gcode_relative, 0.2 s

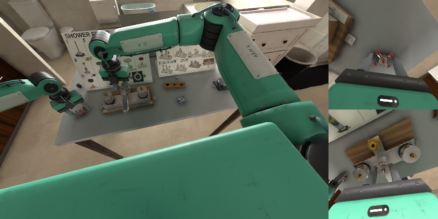R 537 95 119, 1 0 -100, -25 -97 0, 37. L 526 347 17, 1 0 -100, -47 88 -1, 59. Base. Camera 123 -15 525, 52 -13 -85, -24 -97 0

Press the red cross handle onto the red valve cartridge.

T1 G91 G1 X0.0 Y0.0 Z0.0 A0.0 B0.0 C0.0 S27.2
T2 G91 G1 X0.0 Y0.0 Z0.0 A0.0 B0.0 C0.0 S19.5
